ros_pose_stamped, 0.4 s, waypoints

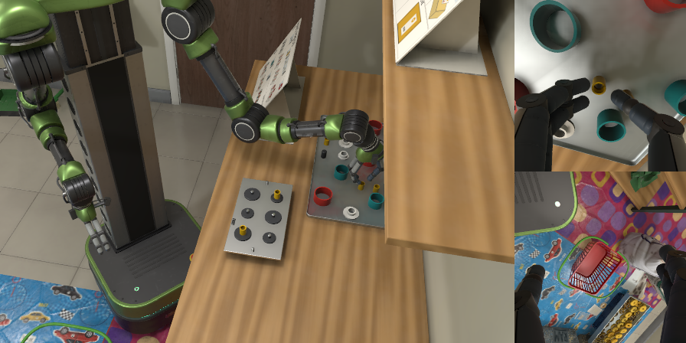R 173 -220 687, 34 0 -94, 94 0 34, 126, tips 0 -75 146, 12 74 147, -12 74 147. L 568 558 875, 0 0 -100, 45 89 0, 24, tips 0 21 145, 12 -20 146, -12 -20 147. Base. Camera 1244 -374 2012, -56 42 -72, 57 82 3
right_pose: {position: {x: 0.1734, y: -0.2196, z: 0.6865}, orientation: {x: 0.696, y: 0.696, z: 0.123, w: 0.124}}
right_gripper: {position: 0.1261}
right_thumb: {thumb_x: 0.0000, thumb_y: -0.0749, thumb_z: 0.1456}
right_index: {index_x: 0.0115, index_y: 0.0737, index_z: 0.1467}
right_middle: {middle_x: -0.0115, middle_y: 0.0737, middle_z: 0.1467}
left_pose: {position: {x: 0.5681, y: 0.5584, z: 0.8747}, orientation: {x: 0.229, y: 0.973, z: 0.001, w: 0.001}}
left_gripper: {position: 0.0237}
left_thumb: {thumb_x: 0.0000, thumb_y: 0.0210, thumb_z: 0.1455}
left_index: {index_x: 0.0115, index_y: -0.0199, index_z: 0.1464}
left_middle: {middle_x: -0.0115, middle_y: -0.0197, middle_z: 0.1466}
base: {forward: 0.0000, left: 0.0000, turn_left: 0.000}

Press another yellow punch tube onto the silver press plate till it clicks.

right_pose: {position: {x: 0.1735, y: -0.2196, z: 0.6865}, orientation: {x: 0.696, y: 0.696, z: 0.123, w: 0.124}}
right_index: {index_x: 0.0115, index_y: 0.0736, index_z: 0.1468}
right_middle: {middle_x: -0.0115, middle_y: 0.0736, middle_z: 0.1468}
left_pose: {position: {x: 0.5700, y: 0.5578, z: 0.8539}, orientation: {x: 0.230, y: 0.973, z: 0.001, w: 0.001}}
left_gripper: {position: 0.0236}
left_thumb: {thumb_x: 0.0000, thumb_y: 0.0205, thumb_z: 0.1454}
left_index: {index_x: 0.0115, index_y: -0.0200, index_z: 0.1464}
left_middle: {middle_x: -0.0115, middle_y: -0.0193, middle_z: 0.1466}
base: {forward: 0.0001, left: 0.0000, turn_left: 0.000}
